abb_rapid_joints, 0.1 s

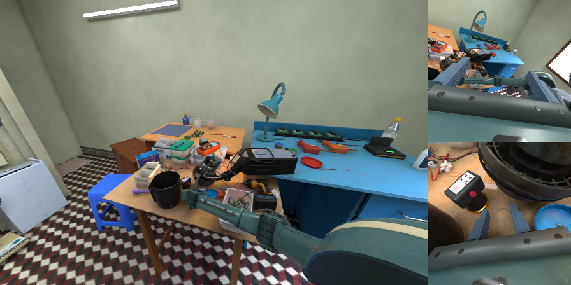R joints 41 20 -50 64 -9 -54 -110, 682 -241 15, 78 -29 -56, -35 -94 0, 40. L joints 64 56 -16 127 -57 54 6, 330 105 545, 18 -98 -8, -96 -19 22, 110. Torso joints 435. Camera 109 -44 577, 79 -44 -42, -49 -87 0
T_ROB_R: MoveAbsJ [41.5,19.5,-49.8,63.8,-9.3,-54.4,-109.8], vmax, fine, tool0;
T_ROB_R: g_MoveTo 39.8;
T_ROB_L: MoveAbsJ [64.1,56.2,-16.2,126.8,-56.6,54.4,6.4], vmax, fine, tool0;
T_ROB_L: g_MoveTo 110.0;
Set_torso [435.2];

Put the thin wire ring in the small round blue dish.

T_ROB_R: MoveAbsJ [41.5,19.7,-49.8,63.7,-8.8,-54.6,-110.3], vmax, fine, tool0;
T_ROB_R: g_MoveTo 36.5;
T_ROB_L: MoveAbsJ [64.2,56.1,-16.3,126.7,-56.7,54.4,6.5], vmax, fine, tool0;
